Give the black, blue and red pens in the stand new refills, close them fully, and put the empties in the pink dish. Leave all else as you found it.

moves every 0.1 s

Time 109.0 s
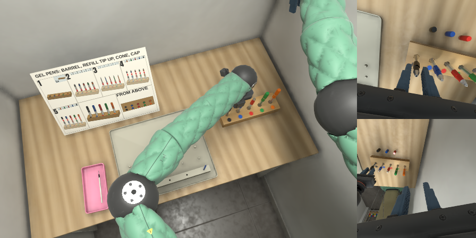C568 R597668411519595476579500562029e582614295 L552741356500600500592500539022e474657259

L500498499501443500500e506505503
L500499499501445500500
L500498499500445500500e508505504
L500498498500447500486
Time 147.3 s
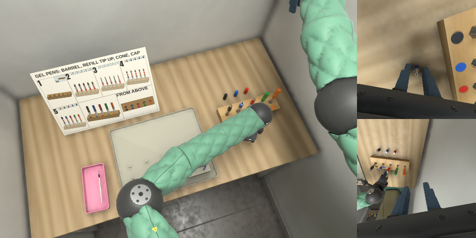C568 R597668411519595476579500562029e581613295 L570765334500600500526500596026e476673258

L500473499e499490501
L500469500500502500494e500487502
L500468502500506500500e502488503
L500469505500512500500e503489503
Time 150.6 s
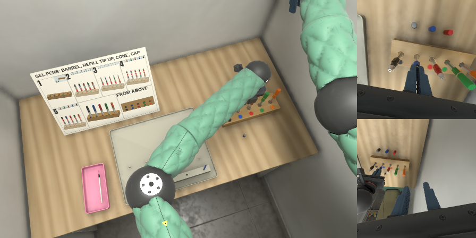C568 R597668411519595476579500562029e581613295 L564740360500600500597500524004e484660263

L500497498
L500490498
L500481499
L500470499
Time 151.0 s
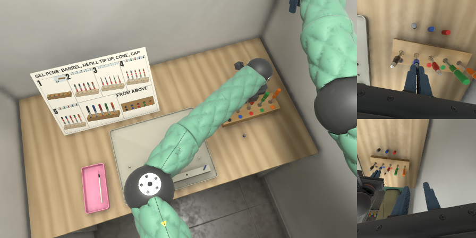C568 R597668411519595476579500562029e581612295 L564735360500600500597500524004e483658263

L500460498e505483503
Re515516514 L499455498
L499454498
L499456498
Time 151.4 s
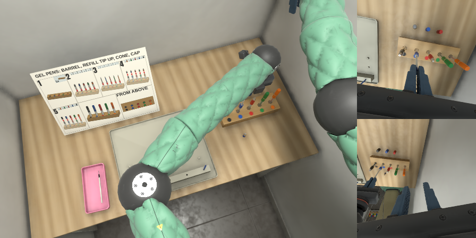C568 R597669411519595476579500562029e581613295 L564717359500600500597500524004e481649263

L500456499e507483503
L500465499e508485503
L500476498
L499486498
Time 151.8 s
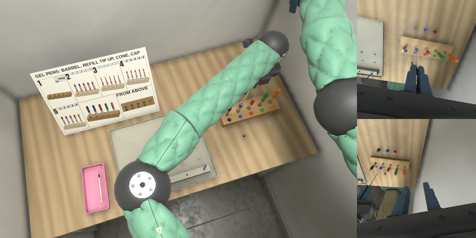C568 R597668411519595476579500562029e581613295 L564704360500600500597500524004e482641262

hold
hold
hold
L493495496499500500500
L484491493498500500500
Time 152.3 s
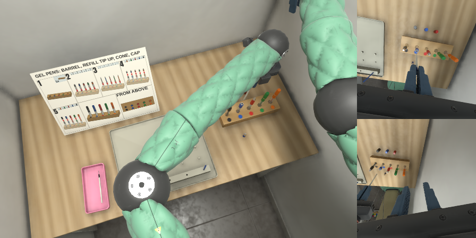C568 R597669411519595476579500562029e581613295 L563704359500600499597500524004e481640262

L470485489497500499500
L459481484495501498500e478501489
L448480480493501498500e473498485
L445484478492500498500e472502483
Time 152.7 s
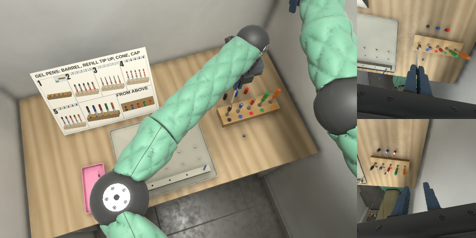C568 R597668411519595476579500562029e581613295 L546697354502600493597500523004e469638256

L443488477492500499500e472505482
L442491475492500499500e471506480
L445495474493501498500e473507481
L443498474493501498500e473508479
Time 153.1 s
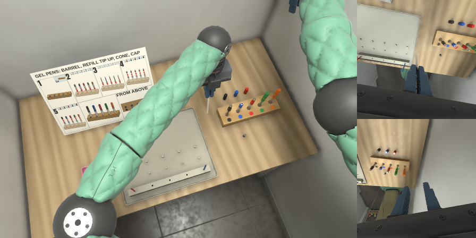C568 R597668411519595476579500562029e581613295 L522694344504598482597500522004e453637245

L443501473492500499500e476509480
L445505472492500499500e478512481
L446508471492501498500e478513479
L445510471493500498500e479511479
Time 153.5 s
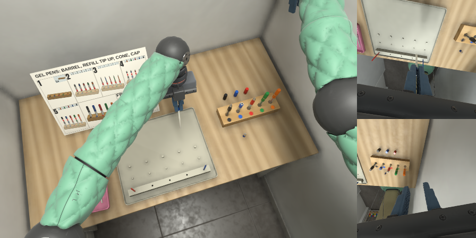C568 R597668411519595476579500562029e581613295 L497696333507595471598500522004e439640233

L448513472493500499500
L448514471493500499500
L450516470494501499500
L450518470494501499500e487503483
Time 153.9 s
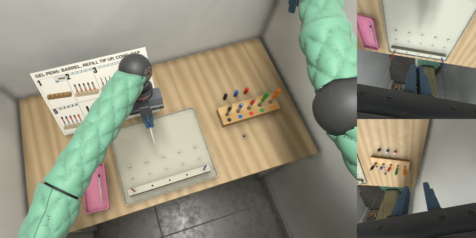C568 R596668411519595476579500562029e581613295 L473703321509592462598499522004e428644220

L451519470493500499500e490497485
L452519470494500499500e490503485
L452522469494500499500e490513485
L452523469494501500500e492516488
